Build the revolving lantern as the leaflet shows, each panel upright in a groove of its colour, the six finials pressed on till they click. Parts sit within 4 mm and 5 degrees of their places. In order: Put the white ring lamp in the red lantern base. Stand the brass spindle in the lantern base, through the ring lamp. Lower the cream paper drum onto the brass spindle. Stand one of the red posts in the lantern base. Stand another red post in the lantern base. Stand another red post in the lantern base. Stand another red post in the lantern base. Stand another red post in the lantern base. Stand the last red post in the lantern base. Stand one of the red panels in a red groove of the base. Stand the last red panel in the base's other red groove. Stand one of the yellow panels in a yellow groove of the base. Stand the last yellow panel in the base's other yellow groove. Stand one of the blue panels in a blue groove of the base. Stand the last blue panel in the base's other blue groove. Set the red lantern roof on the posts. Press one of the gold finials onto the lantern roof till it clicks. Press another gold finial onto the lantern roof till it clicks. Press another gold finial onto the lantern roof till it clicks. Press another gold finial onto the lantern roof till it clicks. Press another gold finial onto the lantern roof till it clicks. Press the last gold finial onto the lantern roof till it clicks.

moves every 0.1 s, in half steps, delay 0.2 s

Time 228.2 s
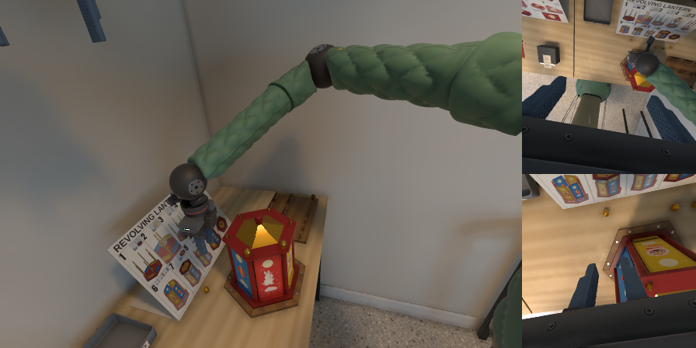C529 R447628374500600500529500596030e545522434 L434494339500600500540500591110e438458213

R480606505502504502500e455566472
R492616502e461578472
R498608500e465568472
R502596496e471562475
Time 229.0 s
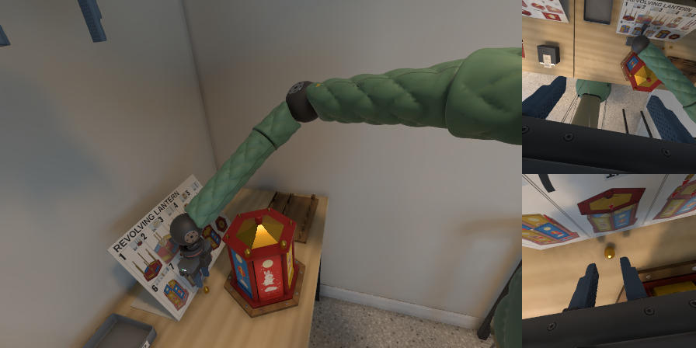C529 R439667376500600500532500595030e533542425 L434494339500600500540500591110e438457213

hold
hold
R502514500
R502532502
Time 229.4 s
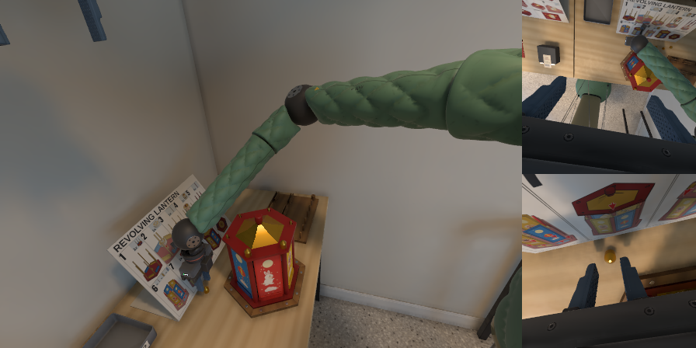C529 R439669376500600500532500595030e533543425 L434494339500600500540500591110e438457213

R502540502
R500534500
R500520498
hold
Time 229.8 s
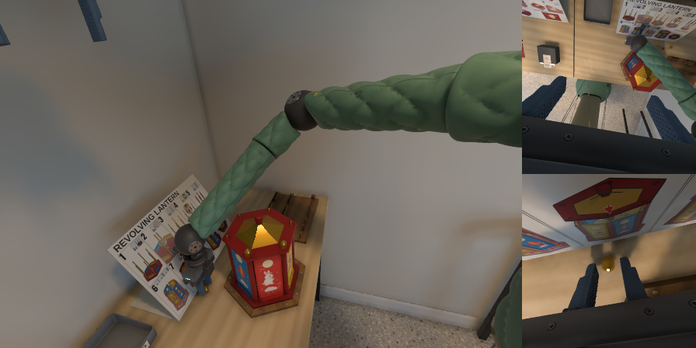C529 R439676377500600500532500595030e532547424 L434494339500600500540500591110e438457213

hold
hold
R502496496500500500469
hold
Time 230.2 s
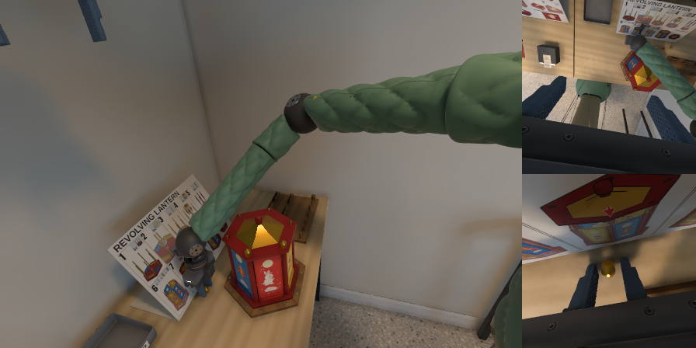C529 R439677377500600500532500595030e532548424 L434494339500600500540500591110e438457213

hold
hold
hold
hold
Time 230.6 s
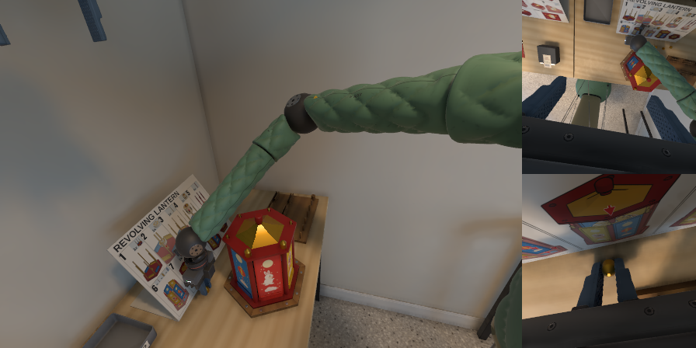C529 R439677377500600500532500595016e532548424 L434494339500600500540500591110e438457213

R502484498
R502460498e494486500
R500430498e500468506
R500406498e503456510
R502392498e509456512
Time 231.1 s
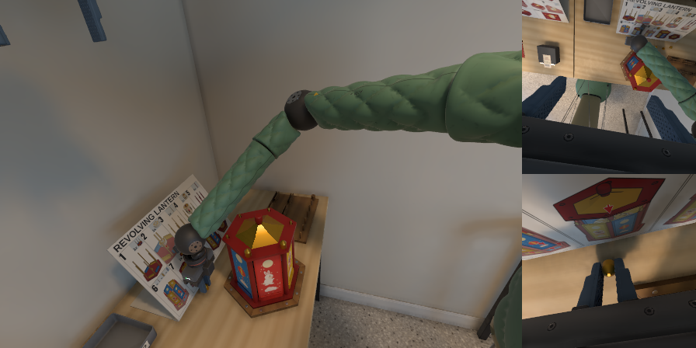C529 R439672377500600500532500595016e533546424 L434494339500600500540500592110e438457213

R502390498e511454513
R506386498e513454513
R514392499e515450513
R526394501
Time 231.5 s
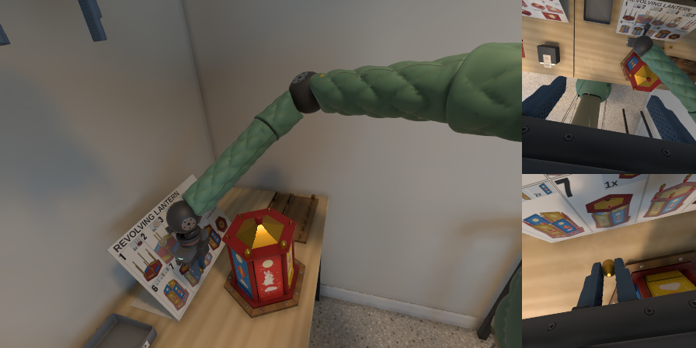C529 R439648377500600500532500595016e538532430 L434494339500600500540500591110e438457213

R540400504
R556406507
R568414509e557464525
R576432510e563470525
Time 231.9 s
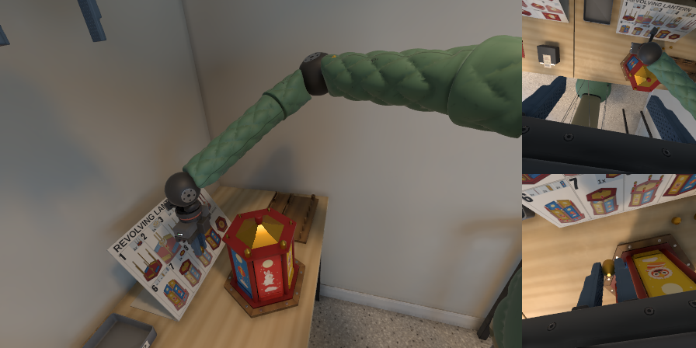C529 R447628378500600500532500595016e549521435 L434494339500600500540500591110e438458213

R576450510e557478521
R566476507
R542494504
R526510499
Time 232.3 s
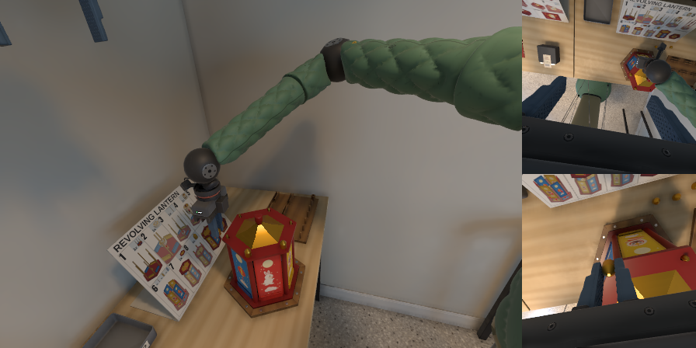C529 R461617381499600500532500595016e563515441 L434494339500600500540500592110e437457213

R510506499
hold
hold
hold
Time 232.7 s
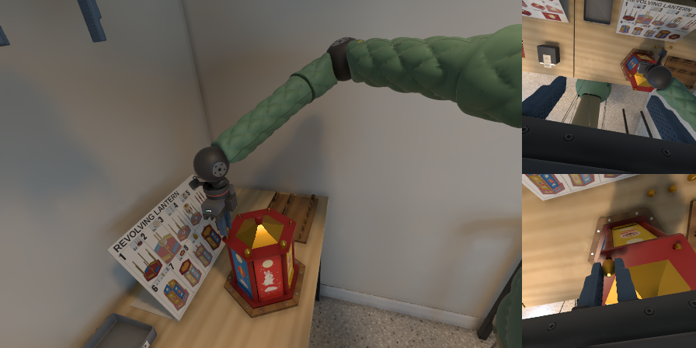C529 R465619382500600500532500595016e566516442 L434495339500600500540500592110e437457213

hold
R500504496
R500512496
R500516496
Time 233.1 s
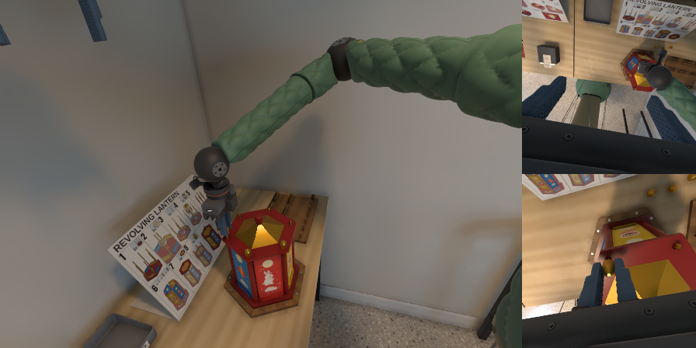C529 R465619381500600500532500595016e566516442 L434494339500600500540500591110e437457213

R500516498
R500516498
R502514498
R502512496
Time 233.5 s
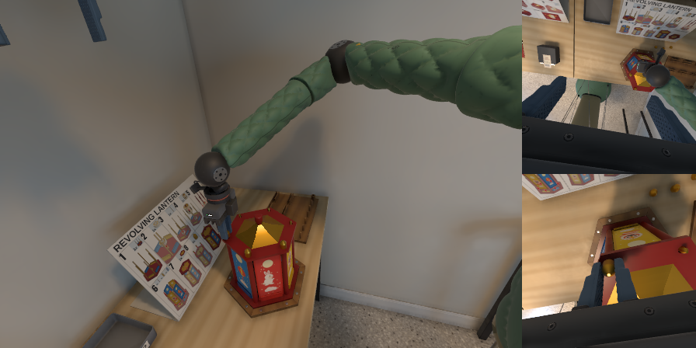C529 R464623381500600500532500595016e565518441 L434494339500600500540500591110e437457213

R502518498
hold
hold
R502510498
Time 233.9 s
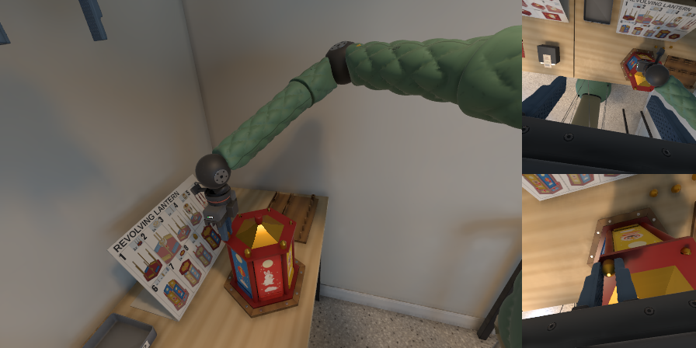C529 R465624381500600500532500595016e565519441 L434494339500600500540500591110e437457213

R502504498
R502500498
R502494498
hold
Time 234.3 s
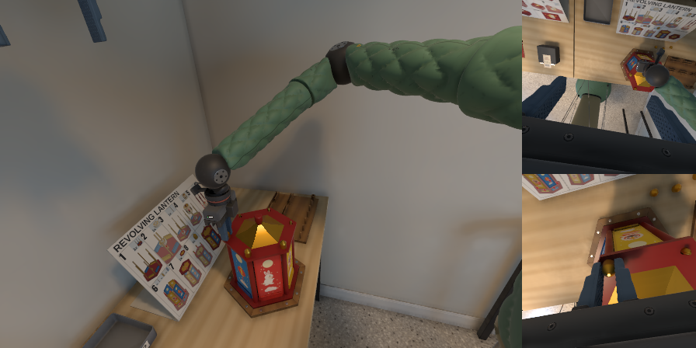C529 R465624381500600500532500595016e565519441 L434495339500600500540500592110e437457213

hold
R500494498502500500514
hold
hold
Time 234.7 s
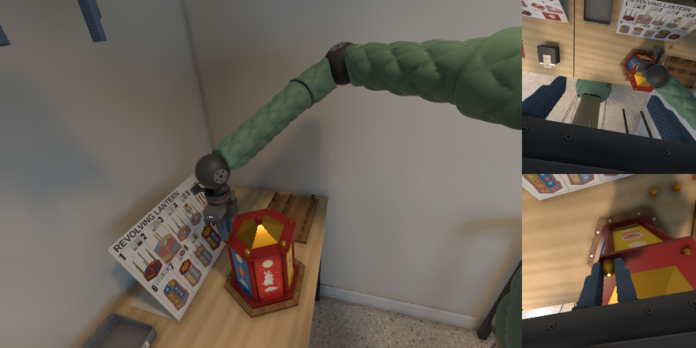C529 R465624381500600500532500595016e565519441 L434494339500600500540500592110e437457213

hold
R502496496
hold
R502484496e492496498
R502462496e494486498
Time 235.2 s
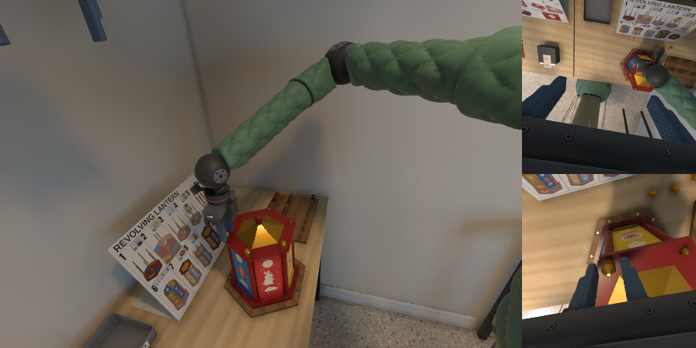C529 R465623381500600500532500595030e565519441 L434494339500600500540500591110e437457213

R502454498500502500500e496484498
R500464500500506500500
R502486502500512500500
R500492506500516500500
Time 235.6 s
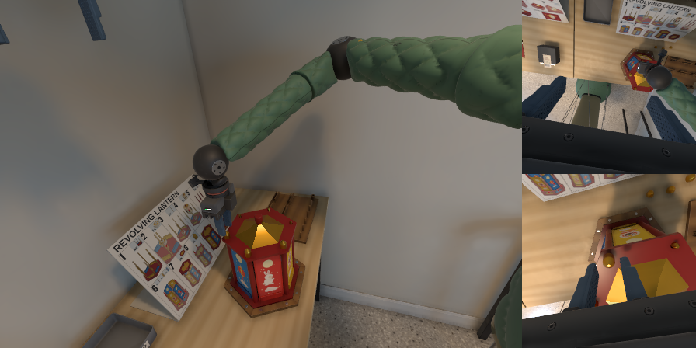C529 R465617382500600500534500594030e566515442 L434494339500600500540500591110e437457213

R499494516500520500500
R497494526500528500500
R496492536500534500500
R494492542500538500500
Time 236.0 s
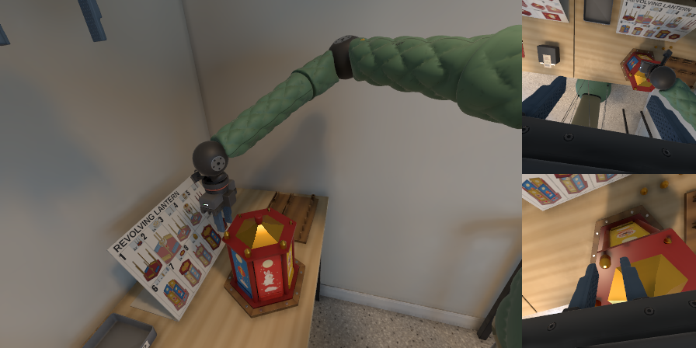C529 R464616385500600500547500588030e568515442 L434494339500600500540500591110e437457213

R494494548500538500500e500504500
R493498552500540500500e500504500
R493502552500540500500e498506500
R493508552502540500500
